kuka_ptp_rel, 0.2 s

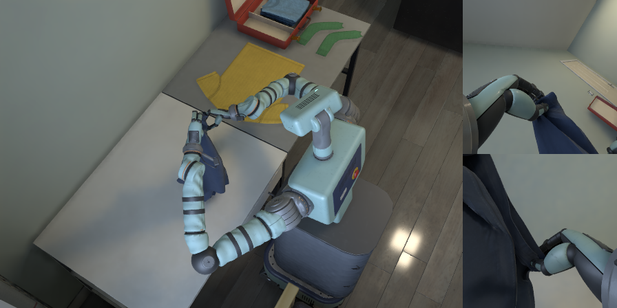R joints 70 37 -44 121 44 -75 128, 522 61 428, 23 81 -53, 96 -10 27, 0, tips 13 34 103, 17 46 105, 4 46 104. L joints 58 82 -12 121 125 -19 -6, 468 140 633, 45 -78 -43, -22 37 -90, 1, tips 14 -37 102, 19 -51 106, 3 -50 105. Torso joints 199. Base. Camera -186 842 1955, 31 -41 -86, -85 -53 -6

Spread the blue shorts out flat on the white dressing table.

R: PTP_REL {A1 1.32, A2 1.73, A3 -0.05, A4 1.09, A5 0.41, A6 -1.31, A7 -1.31}
R: SET_middle({middle_x -0.1, middle_y -1.3, middle_z -0.6})
L: PTP_REL {A1 -0.61, A2 0.30, A3 0.93, A4 -0.68, A5 0.62, A6 -0.86, A7 -0.11}
L: GRIP(0.0)
SET_torso({t1 1.2})
